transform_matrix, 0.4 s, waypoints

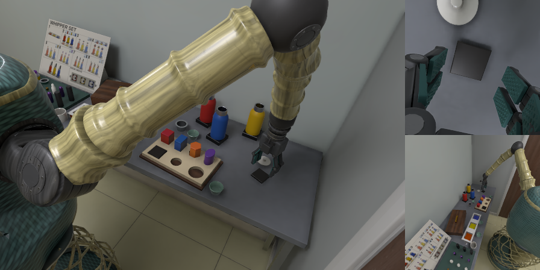R 626 -564 70, 1 -1 -100, -30 -95 0, 72. Base. Camera -137 -627 765, 71 32 -63, 48 -87 10
matrix: 0.953 -0.303 0.015 0.626 -0.303 -0.953 -0.006 -0.564 0.016 0.001 -1.000 0.070; gripper: 0.072
base: 0.000 0.000 0.000

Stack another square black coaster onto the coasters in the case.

matrix: 0.955 -0.298 0.014 0.627 -0.298 -0.955 -0.003 -0.560 0.014 -0.001 -1.000 0.018
